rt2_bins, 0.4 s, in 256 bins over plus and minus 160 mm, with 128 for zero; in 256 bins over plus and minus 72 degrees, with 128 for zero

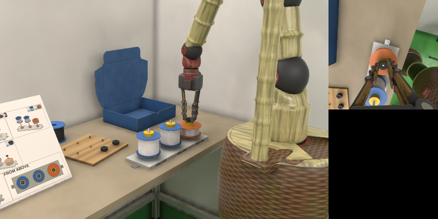R 509 -88 109, 0 1 -100, -89 -45 0, 26. Base. Camera -512 947 596, 72 -63 -30, -66 -76 1

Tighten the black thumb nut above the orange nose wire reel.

0 128 128 127 127 128 43 226 128 128 128
